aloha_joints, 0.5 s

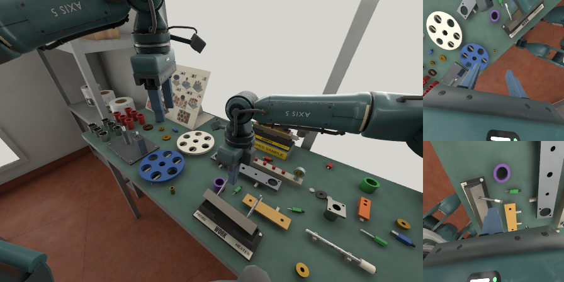R joints 101 8 -103 84 -71 81 8, 430 29 116, -12 2 -99, 89 -43 -12, 0. L joints 121 44 -95 96 -65 103 -29, 439 203 307, 0 0 -100, -99 -12 0, 56. Torso joints 399. Base. Camera 114 19 482, 78 17 -60, 22 -98 0
[2.116, 0.760, -1.665, 1.676, -1.143, 1.803, -0.506, 0.51, 1.764, 0.143, -1.795, 1.473, -1.233, 1.418, 0.148, 0.00, 0.399, 0.000, 0.000, 0.000]

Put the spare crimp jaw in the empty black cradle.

[2.116, 0.760, -1.665, 1.676, -1.143, 1.803, -0.506, 0.51, 1.501, 0.265, -1.649, 1.233, -0.891, 1.551, -0.176, 0.41, 0.399, 0.000, 0.000, 0.000]
